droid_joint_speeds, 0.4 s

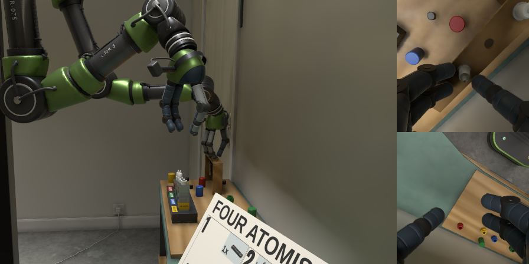R joints 12 -4 132 -26 -96 -147, 421 -340 1138, 0 0 -100, -57 82 0, 38, tips 0 -28 145, 12 27 147, -12 27 147. L joints -13 13 82 -31 -68 -127, 594 156 966, 0 1 -100, 82 57 1, 18, tips 0 18 145, 12 -17 147, -12 -17 146. Torso joints 816. Base. Camera 330 -1088 1251, 16 97 -16, 99 -15 3

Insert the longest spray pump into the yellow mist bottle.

[0.00, 0.00, 0.00, 0.00, 0.00, 0.00, 0.70, 0.000, 0.000, 0.000, 0.000, 0.000, 0.000, 0.000, 0.000, 0.000, 0.00, 0.00, 0.00, 0.00, 0.00, 0.00, 0.93, 0.000, -0.010, 0.000, 0.000, 0.011, 0.000, 0.000, 0.011, 0.000, 0.000, 0.000, 0.000, 0.000]
